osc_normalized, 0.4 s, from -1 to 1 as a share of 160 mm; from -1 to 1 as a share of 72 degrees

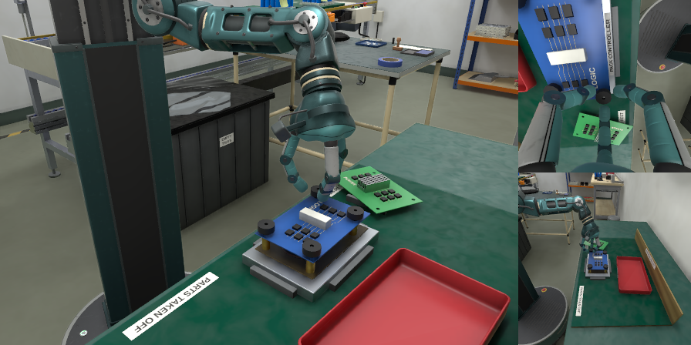R 432 223 86, 0 0 -100, -97 23 0, 32, tips 0 -24 152, 21 12 152, -21 12 152. Base. Camera 944 -140 428, -80 40 -46, 45 90 0

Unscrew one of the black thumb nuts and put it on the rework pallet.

[0.003, 0.002, -0.005, 0.006, 0.005, -0.656, 0.52, 0.000, 0.000, 0.000, 0.000, 0.000, 0.000, 0.000, 0.000, 0.000, 0.000, 0.000, 0.000]
